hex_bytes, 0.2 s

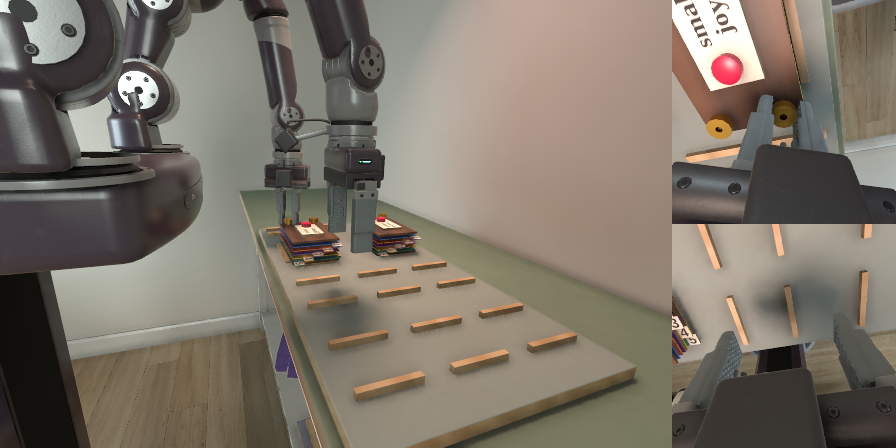R 22 133 441, 1 100 1, 34 0 -94, 86. L -106 180 707, 0 100 -1, -100 0 9, 22. Base. Camera 261, 1 26 97, 100 -3 0

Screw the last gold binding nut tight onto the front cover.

8008008008008008001728048007FE80080DD21FFF800800800
